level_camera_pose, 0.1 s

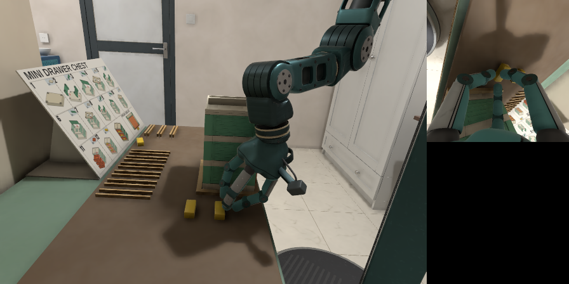R 50 298 423, -45 89 1, -89 -45 2, 18, tips 0 -14 153, 12 7 152, -21 12 152. Base. Camera 345, 2 38 93, 100 -5 0
R512574356455589501411455502018t500500500i500500500m500500500 B500500500

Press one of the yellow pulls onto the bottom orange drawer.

R512575356455589501411455502021t500516492i507504500m491505500
